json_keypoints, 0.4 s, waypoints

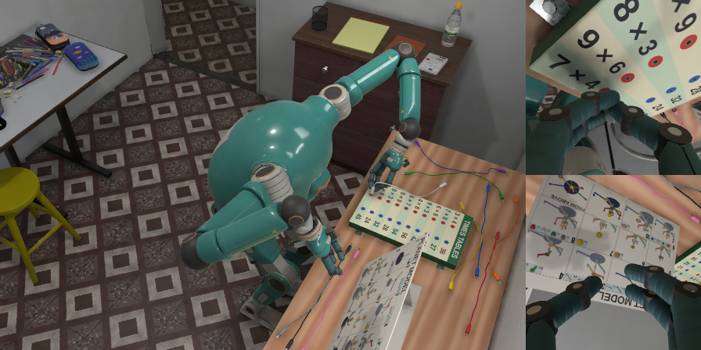R 368 -398 1080, 46 21 -86, -49 87 -5, 22, tips 0 -20 145, 12 19 147, -12 19 147. L 319 148 824, -17 -55 -81, 77 -59 24, 0, tips 0 4 144, 12 -2 145, -12 -14 147. Base. Camera 562 -1157 2193, -33 61 -72, 88 48 0
{"right": {"points": [313.5, -423.1, 1183.6, 378.6, -416.4, 1080.9, 358.0, -379.9, 1078.7], "thumb": [0.0, -20.1, 145.5], "index": [11.5, 19.0, 147.0], "middle": [-11.5, 19.0, 147.0]}, "left": {"points": [339.3, 215.0, 921.6, 326.4, 142.6, 826.2, 311.0, 154.4, 821.4], "thumb": [0.0, 3.8, 143.7], "index": [11.5, -2.1, 144.8], "middle": [-11.5, -13.9, 147.0]}, "base": [0.0, 0.0, 0.000]}

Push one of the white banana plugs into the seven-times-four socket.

{"right": {"points": [313.3, -422.9, 1183.6, 378.9, -416.1, 1081.2, 358.3, -379.7, 1079.0], "thumb": [0.0, -19.9, 145.9], "index": [11.5, 18.7, 147.1], "middle": [-11.5, 18.7, 147.1]}, "left": {"points": [340.2, 214.9, 918.9, 327.2, 143.1, 823.1, 311.8, 154.9, 818.4], "thumb": [0.0, -15.7, 132.5], "index": [11.5, 11.2, 137.8], "middle": [-11.5, 7.2, 138.0]}}
